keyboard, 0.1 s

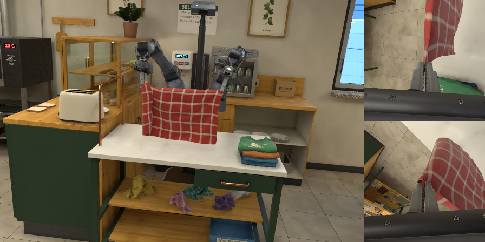R -203 290 1806, 7 86 -51, 73 31 61, 3. L 240 292 1742, -31 84 -44, 13 49 86, 3. Base. Camera 1452, 2 27 96, 100 -6 0

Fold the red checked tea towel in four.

L> z2
